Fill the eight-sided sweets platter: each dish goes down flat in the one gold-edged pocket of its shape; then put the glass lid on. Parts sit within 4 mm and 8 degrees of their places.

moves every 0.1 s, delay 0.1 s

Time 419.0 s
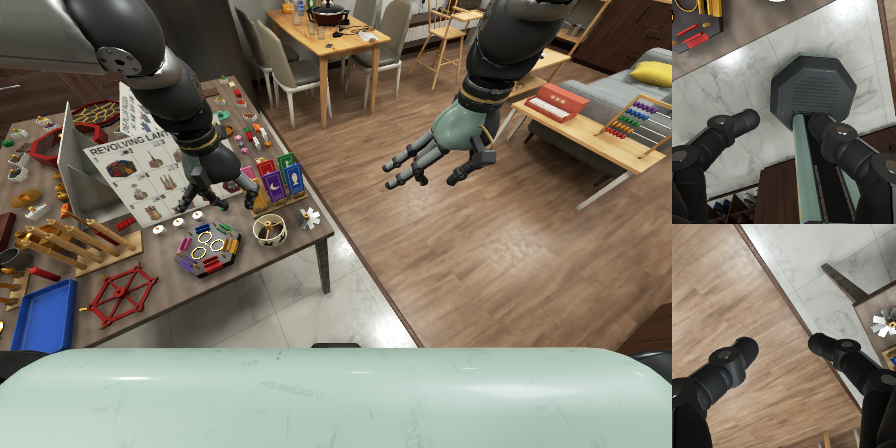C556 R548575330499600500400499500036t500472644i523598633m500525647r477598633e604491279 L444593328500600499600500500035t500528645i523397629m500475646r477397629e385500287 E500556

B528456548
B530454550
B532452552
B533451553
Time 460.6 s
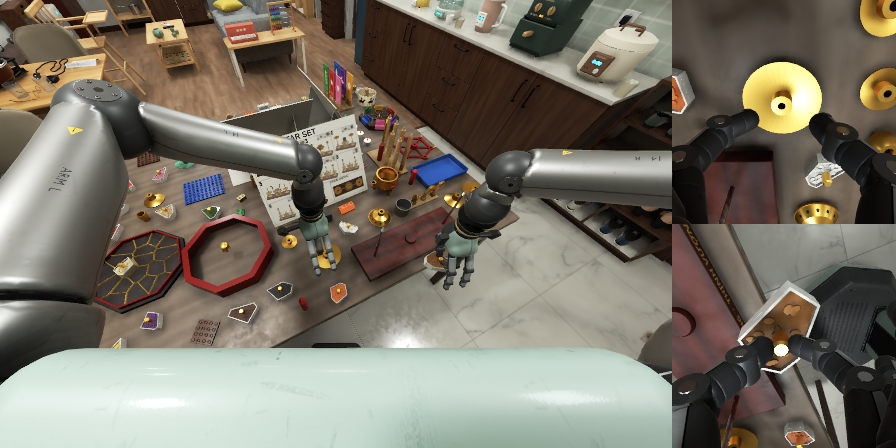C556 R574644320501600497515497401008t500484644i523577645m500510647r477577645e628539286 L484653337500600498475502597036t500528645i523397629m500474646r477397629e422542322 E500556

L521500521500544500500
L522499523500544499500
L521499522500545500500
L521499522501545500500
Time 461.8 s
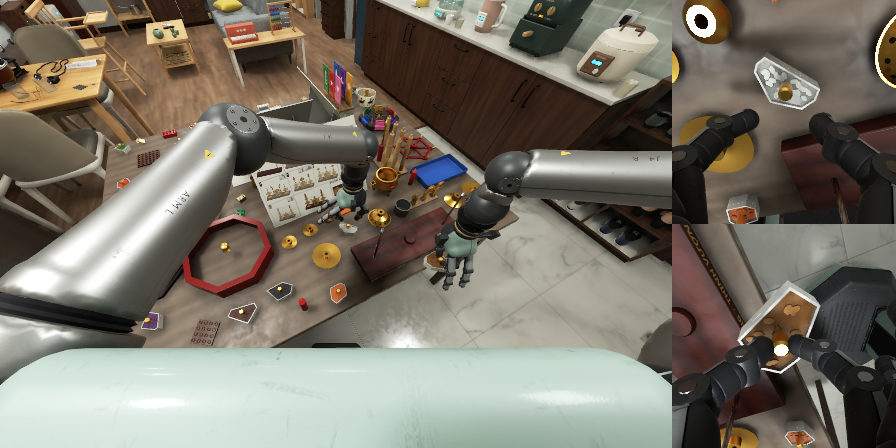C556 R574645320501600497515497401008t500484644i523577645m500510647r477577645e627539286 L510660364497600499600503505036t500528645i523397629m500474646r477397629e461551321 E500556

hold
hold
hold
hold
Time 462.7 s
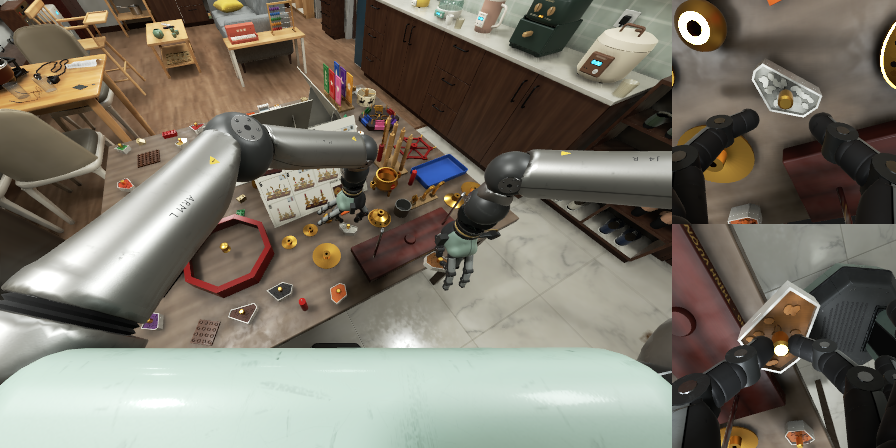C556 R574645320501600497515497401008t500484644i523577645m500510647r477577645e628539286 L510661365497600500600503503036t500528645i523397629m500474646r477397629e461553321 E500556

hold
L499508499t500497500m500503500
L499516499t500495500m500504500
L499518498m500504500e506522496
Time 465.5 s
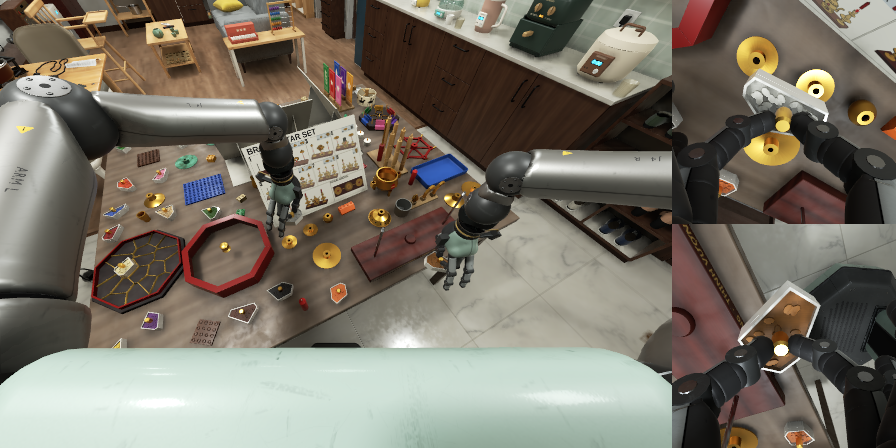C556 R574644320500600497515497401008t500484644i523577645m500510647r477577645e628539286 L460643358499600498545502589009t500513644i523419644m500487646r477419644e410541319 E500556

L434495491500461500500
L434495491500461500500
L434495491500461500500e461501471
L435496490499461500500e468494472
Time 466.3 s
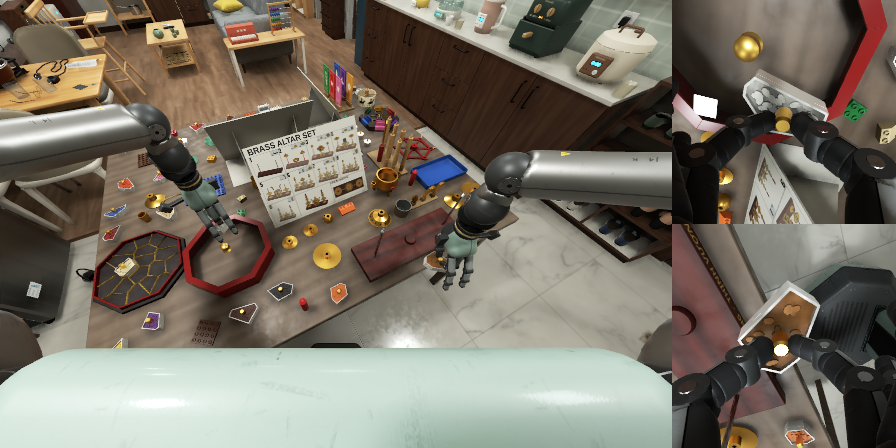C556 R574645321501600497515497401008t500484644i523577645m500510647r477577645e628539286 L403640351502600498434503575009t500513644i523421645m500487646r477421645e373540293 E500556

L436500491500461501500
L436504490500461501500
L436506491500461500500
L436506491500461500500
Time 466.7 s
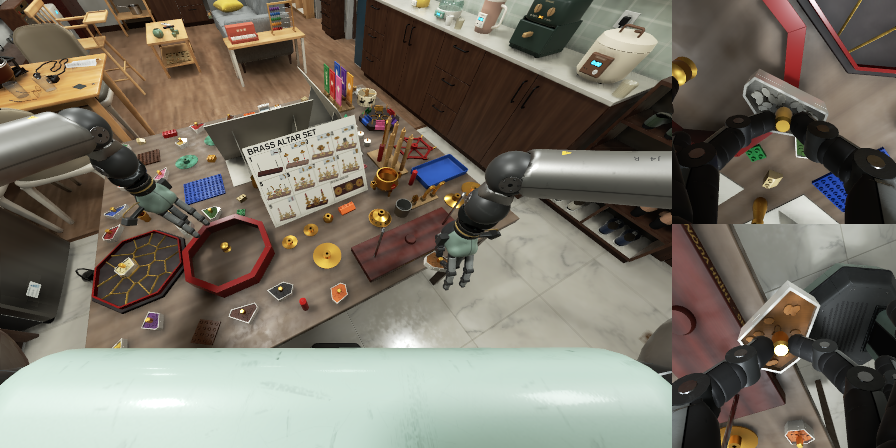C556 R574644321501600497515497401008t500484644i523577645m500510647r477577645e629539286 L375642348503600499403503525009t500513644i523421645m500487646r477421645e365544281 E500556

L437506491500462501500e495505493
L437506491500461501500e499506499
L437507492500461501500e501507506
Re499500502 L443514491500464500500e506513513
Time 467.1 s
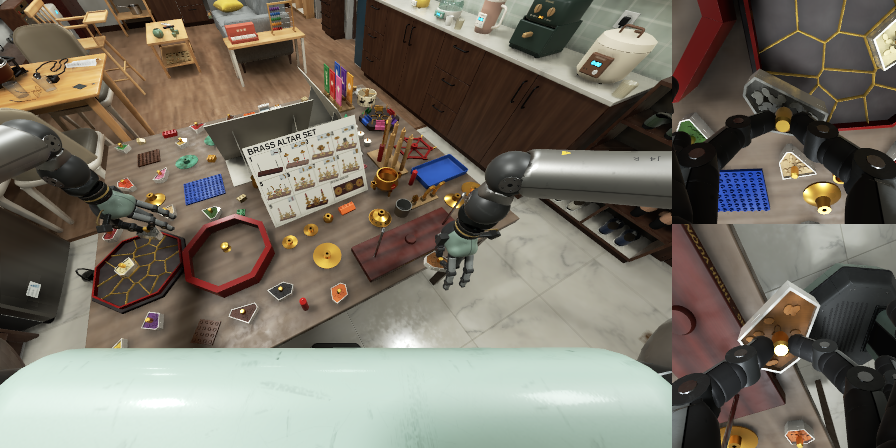C556 R575644321501600497515497401008t500484644i523577645m500510647r477577645e629539286 L347645345503600500406503467009t500513644i523421645m500487646r477421645e362547277 E500556

L450521493501470501500e510518518
L471528495500482501500e513521520
L491529498500494501500
L501517500
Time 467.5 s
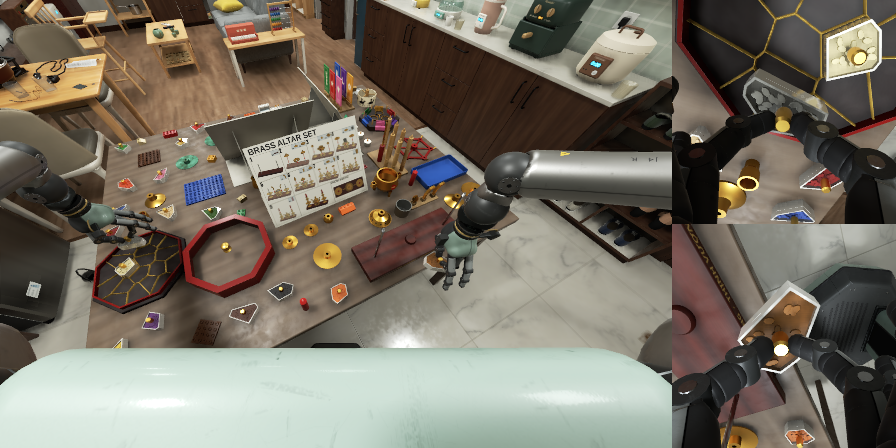C556 R575645321501600497515497401008t500484644i523577645m500510647r477577645e629539286 L330656342502600501424502435009t500513644i523421645m500487646r477421645e366554283 E500556

L501504499
hold
hold
hold
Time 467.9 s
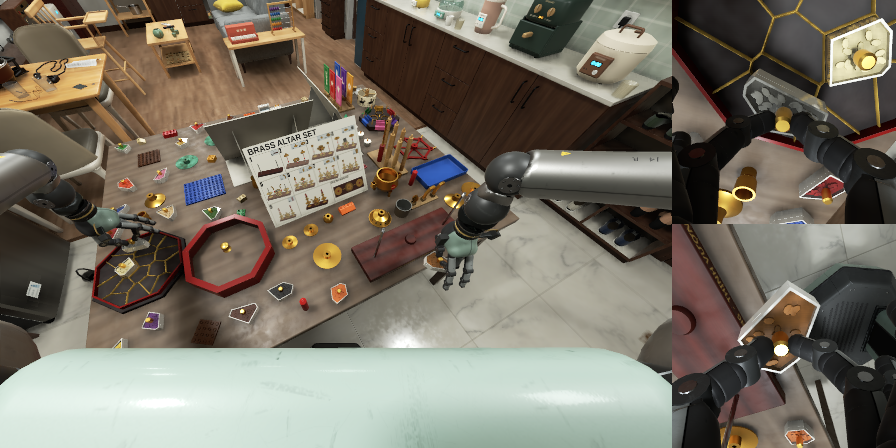C556 R574645321501600497515497401008t500484644i523577645m500510647r477577645e629539286 L329659342501600501424502435009t500513644i523421645m500487646r477421645e367557284 E500556

hold
L503498499
L504498499
L503498499
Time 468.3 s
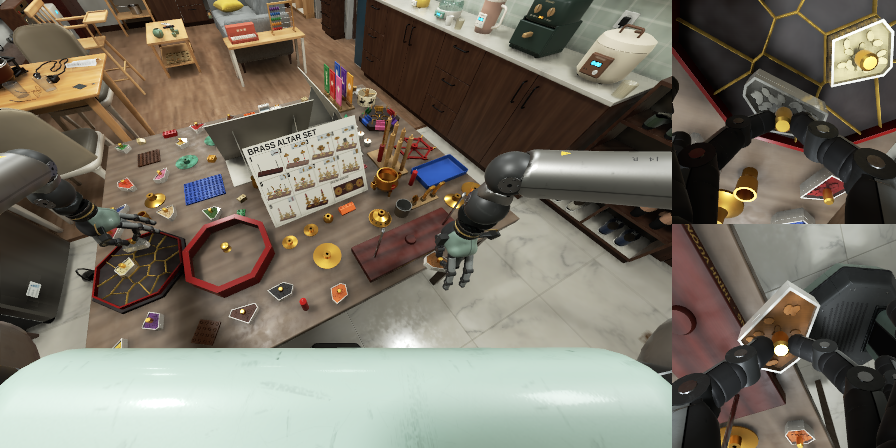C556 R575645321501600497515497401008t500484644i523577645m500510647r477577645e629539286 L330659342501600501424502435009t500513644i523421645m500487646r477421645e367557284 E500556

hold
hold
L501502498501501499500
L501506497502502498500
L500510497
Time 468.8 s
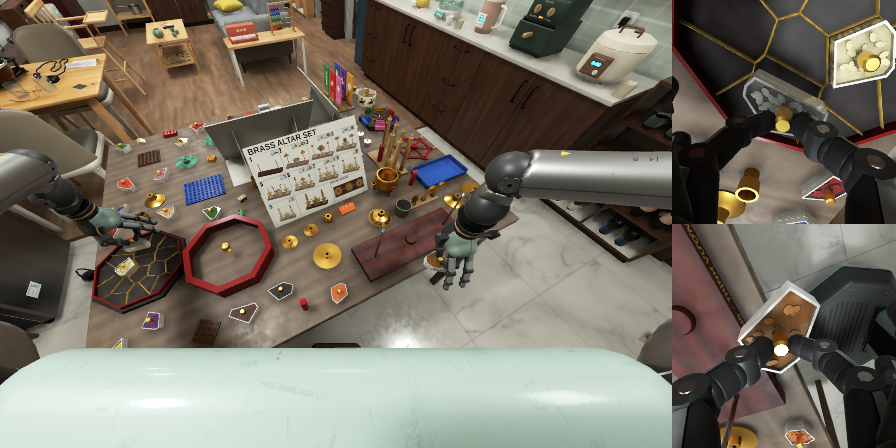C556 R574645321501600497515497401008t500484644i523577645m500510647r477577645e629539286 L330659343502600502423503436009t500513644i523421645m500487646r477421645e367557284 E500556

L500512498
L501511499
L502509499
L501506499
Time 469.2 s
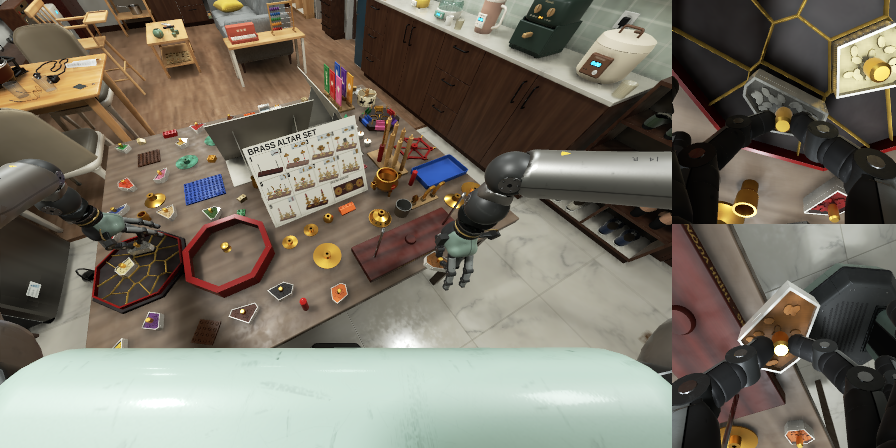C556 R575645321501600497515497401008t500484644i523577645m500510647r477577645e629539286 L330665342503600503423504437009t500513644i523421645m500487646r477421645e368560285 E500556

L501504498
hold
L501499499
hold
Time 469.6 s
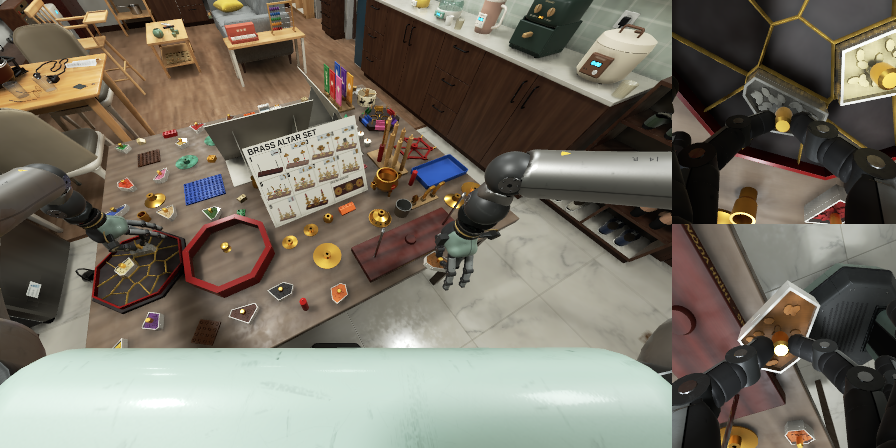C556 R575645321501600497515497401008t500484644i523577645m500510647r477577645e629539286 L330667342503600503423504437009t500513644i523421645m500487646r477421645e369562285 E500556

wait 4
L501498498
hold
hold
hold
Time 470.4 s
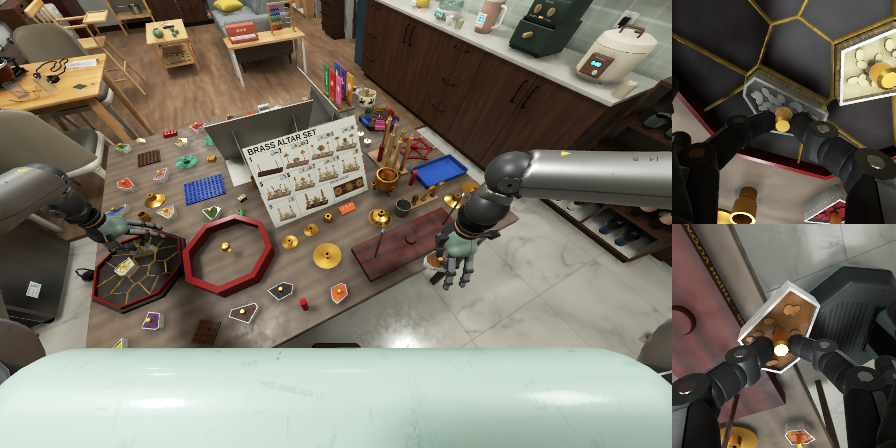C556 R575645321501600497515497401008t500484644i523577645m500510647r477577645e629539286 L330667342503600503423504437009t500513644i523421645m500487646r477421645e369562285 E500556

L501499499t500495498m500509497
L501500499t500500501m500501500
Lt500501500m500499500
hold
Lt500501499m500499499
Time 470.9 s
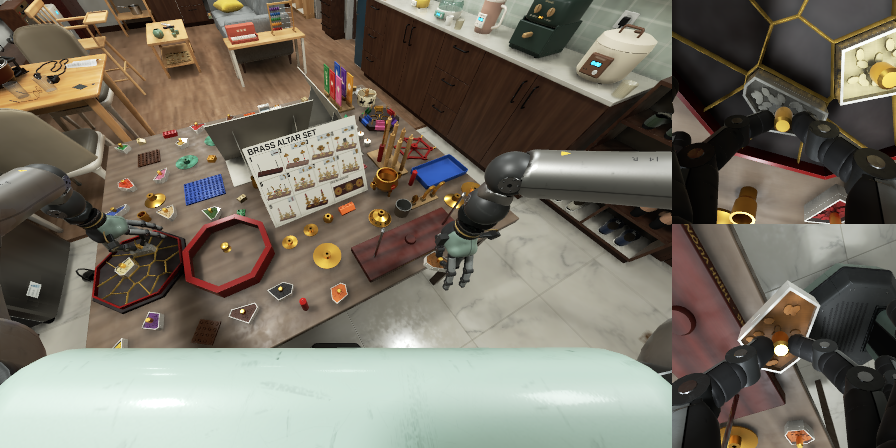C556 R574645321501600497515497401008t500484644i523577645m500510647r477577645e628539286 L330667342503600503423504437011t500515645i523421645m500486647r477421645e369562286 E500556

L501498498t500501500m500499500
L501488498t500506500i500498499m500495500r500498499
L503476498t500510500i500488493m500491500r500488493
L514465496500502500500t500512500i500484490m500490500r500484490
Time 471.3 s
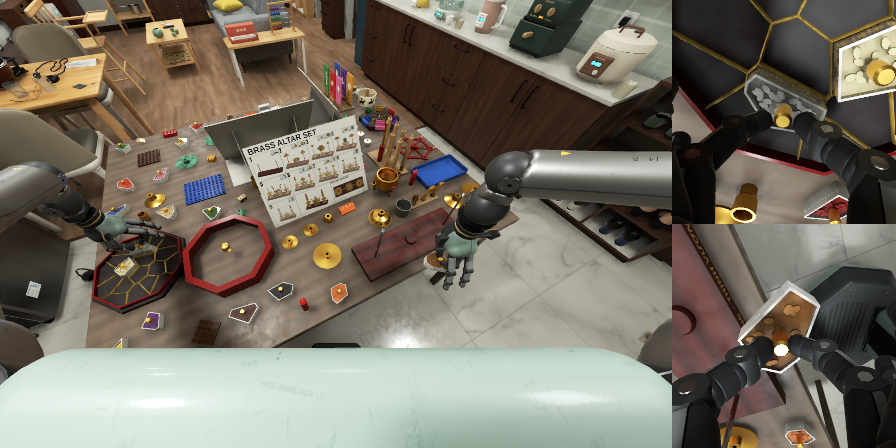C556 R575645321501600497515497401008t500484644i523577645m500510647r477577645e629539286 L330664342503600503423504437017t500517645i523421645m500483646r477421645e368561285 E500556

L528462492500503500500i500484489r500484489
L544472488500505500500i500488491r500488491
L557485486500506500500i500492494r500492494
L564492486500507500500
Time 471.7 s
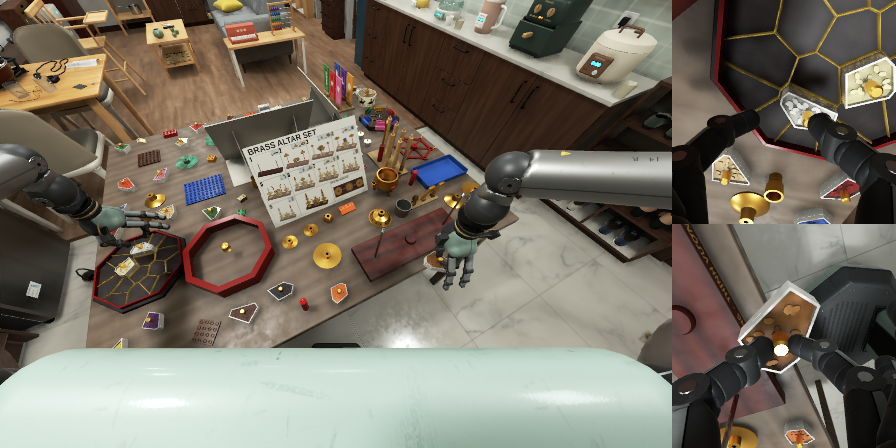C556 R575645321501600497515497401008t500484644i523577645m500510647r477577645e629539287 L344652339503600503419504441035t500527645i523403633m500474646r477403633e360552272 E500556

L564494486500507499500i500497498r500497498e494495486
L564495486499507499500i500497498r500497498
L564494486499506500500
L564495485499506500500
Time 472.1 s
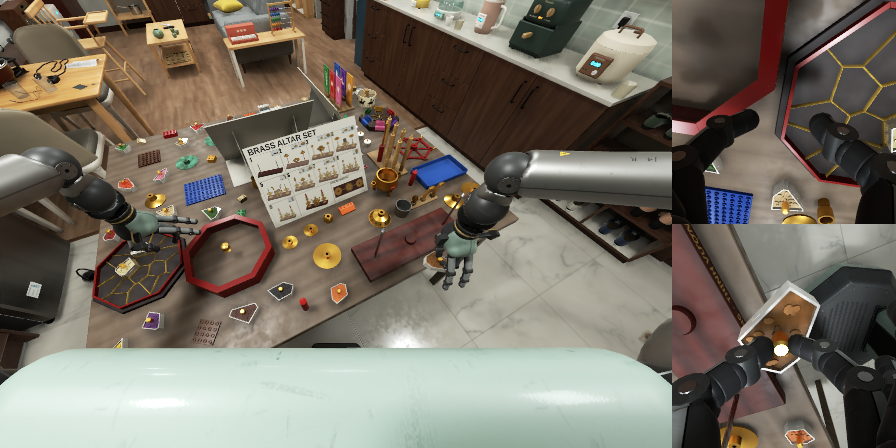C556 R574645321501600497515497401008t500484644i523577645m500510647r477577645e628539287 L371649333503600502414504449036t500528645i523398630m500474646r477398630e357551264 E500556

L564495485500507499500
L563496485500507499500e505499517
L564498485500507500500e509498525
L563500486500507500500
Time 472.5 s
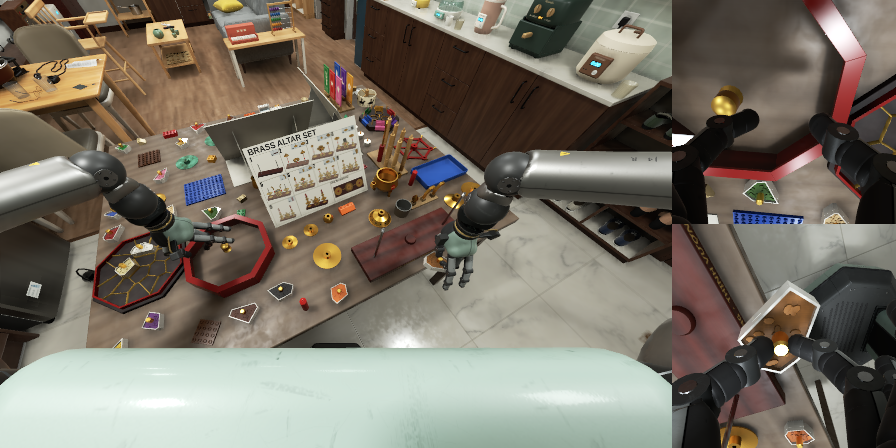C556 R574645321501600497515497401008t500484644i523577645m500510647r477577645e628539287 L399648327503600502409504458036t500528645i523397629m500474646r477397629e358551267 E500556

L563502486499507499500
L563503486499507499500
L563503485500507500500e526503543
L563502485500506500500e532501546
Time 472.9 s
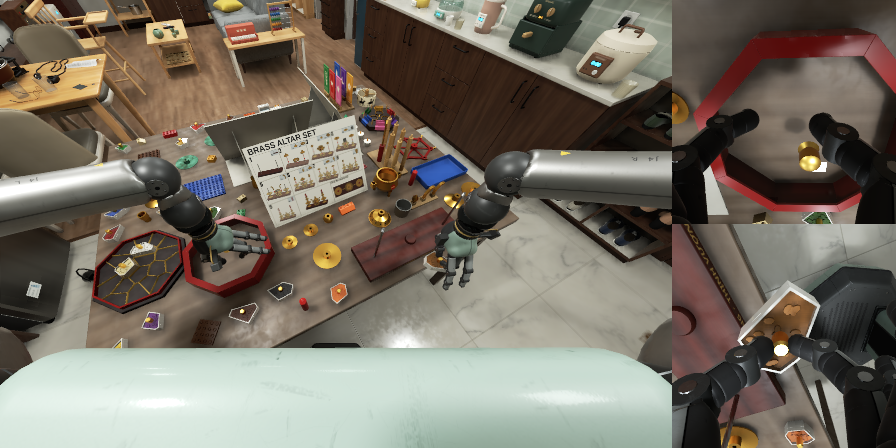C556 R574645321501600497515497401008t500484644i523577645m500510647r477577645e628539287 L426649321503600501405503468036t500528645i523397629m500474646r477398629e365552281 E500556

L564502486500506500500e541498550
L564502486500507500500e546497549
L563503485500507500500e554493548
L563503485500507499500e559493543
